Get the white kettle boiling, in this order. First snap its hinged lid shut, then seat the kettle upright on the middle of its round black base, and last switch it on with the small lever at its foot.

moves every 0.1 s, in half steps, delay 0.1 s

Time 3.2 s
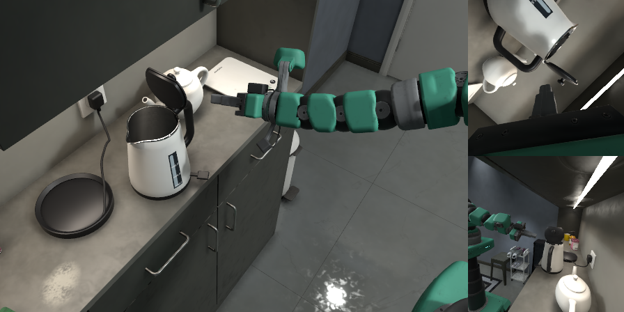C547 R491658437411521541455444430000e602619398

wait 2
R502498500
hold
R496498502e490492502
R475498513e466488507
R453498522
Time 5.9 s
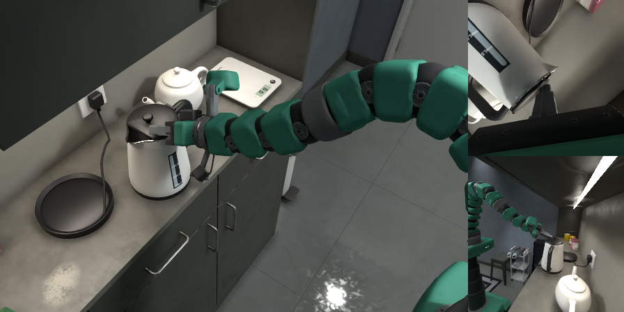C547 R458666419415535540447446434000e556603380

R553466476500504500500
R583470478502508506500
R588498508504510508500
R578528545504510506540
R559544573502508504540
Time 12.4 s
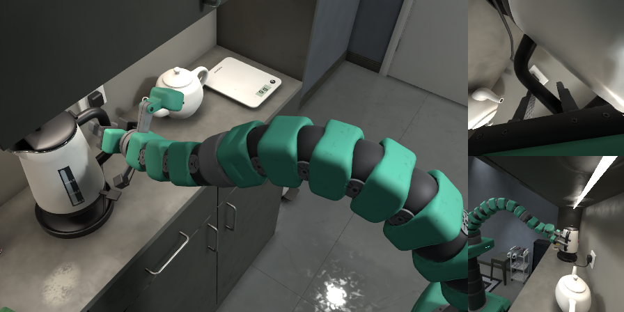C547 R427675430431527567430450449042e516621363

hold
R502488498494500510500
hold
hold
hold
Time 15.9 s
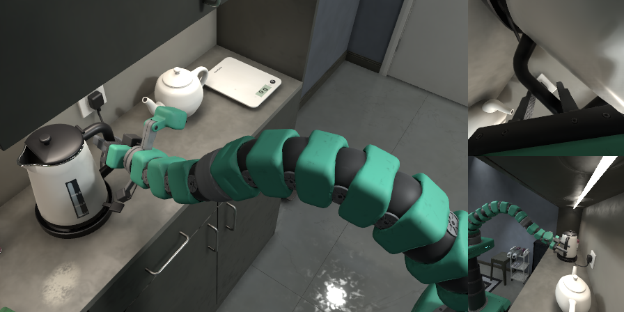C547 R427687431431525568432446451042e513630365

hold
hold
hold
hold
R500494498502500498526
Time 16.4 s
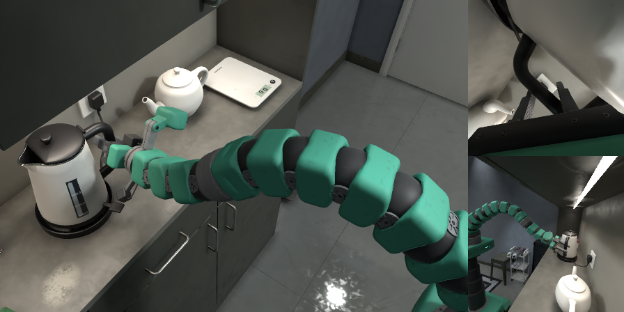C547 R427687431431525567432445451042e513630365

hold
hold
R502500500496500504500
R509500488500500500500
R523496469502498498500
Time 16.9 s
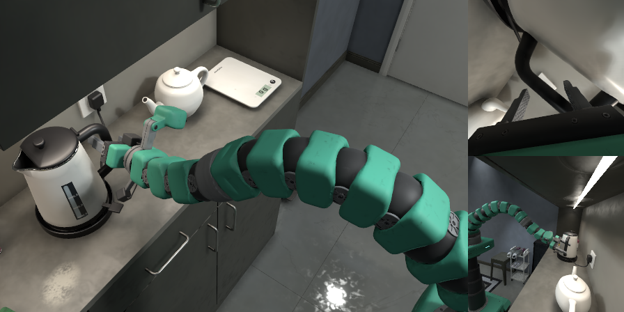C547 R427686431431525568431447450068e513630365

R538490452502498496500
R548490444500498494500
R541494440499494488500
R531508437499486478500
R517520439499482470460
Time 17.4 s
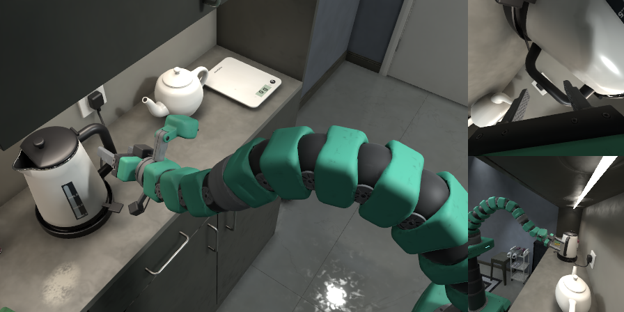C547 R436685419430528566431450448068e518622358

R513528440499480466460
R506530444501478466460
R500534452499476466460
R494536458499476468470
R492536462501476470500
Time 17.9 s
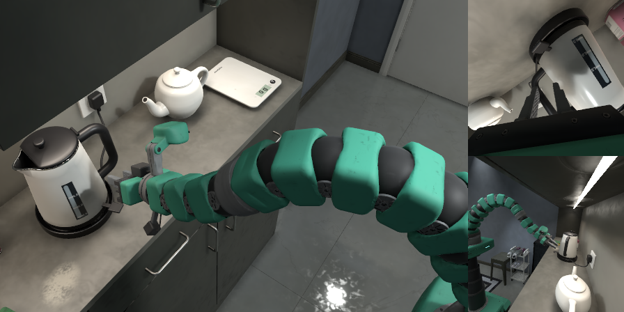C547 R438692404430547554430470435028e520617350

R491536466501476472500
R493526474501480478500
R495514484501488486500
hold
hold
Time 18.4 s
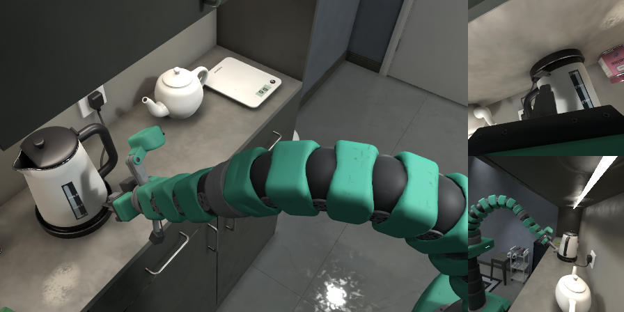C547 R436700397433561543438486423000e517619347

hold
hold
hold
hold
R502500500
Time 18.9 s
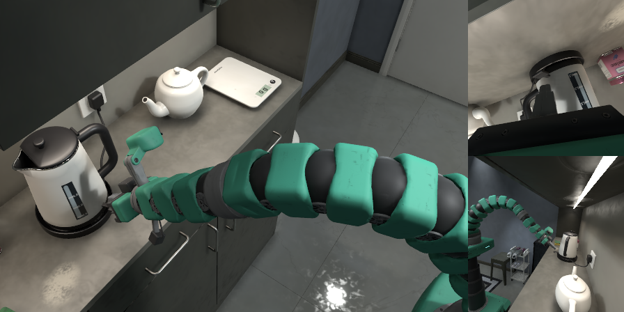C547 R435700397433561543438486423000e517619347

R502502500
hold
hold
hold
R500508502
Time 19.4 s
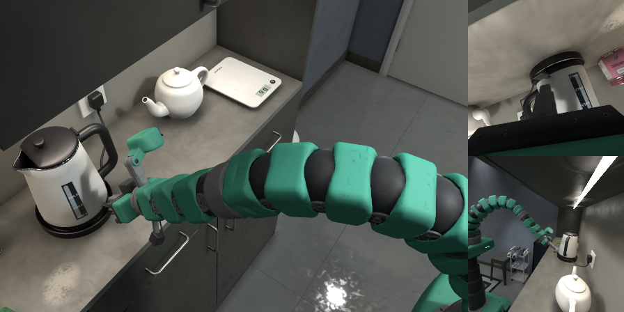C547 R435701397433561542438486423000e517619347

R498520502
R498524502
R500520500500498500500
R500516498
R502518498
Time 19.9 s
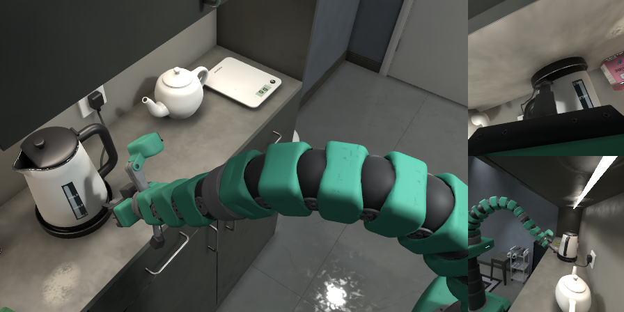C547 R435705397433561542439486422000e516622349

R500512498
hold
hold
hold
R506482498
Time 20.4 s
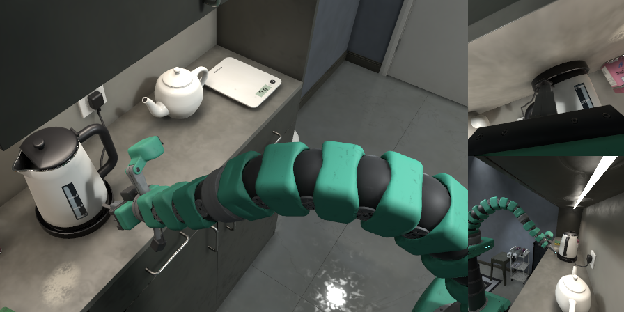C547 R435708397433561542439486422000e515623350

R512462495
R525442483
R537436474
R554440464
R566450459500502498540
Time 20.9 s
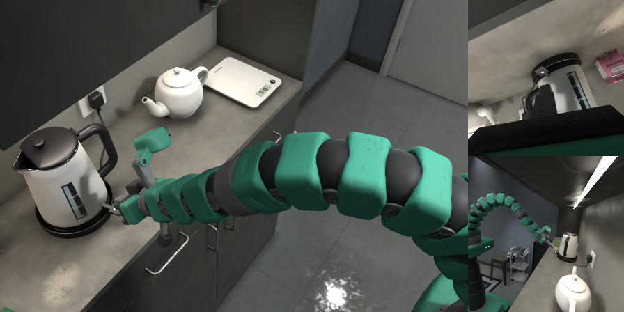C547 R441697393433561542439486422000e520614347

R564454459500502498540
R558462466500500498540
R541470476500500500540
R529480483500500498540
R514486491500500498538
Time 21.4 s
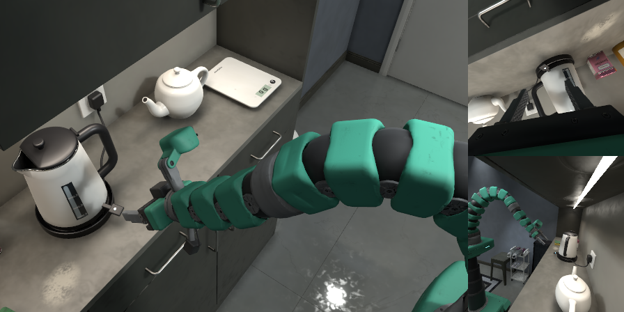C547 R454688385433561542439486422072e533602340

hold
hold
hold
hold
hold
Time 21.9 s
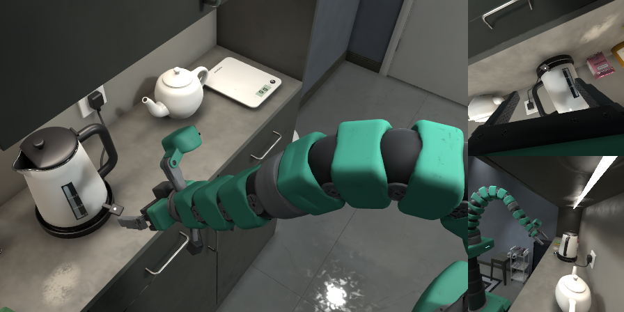C547 R456687384433562542439486422110e534600338

hold
hold
hold
hold
hold
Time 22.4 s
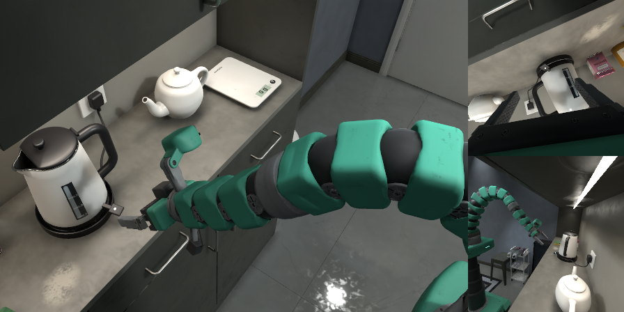C547 R456687384433562542439486422110e534600338

done
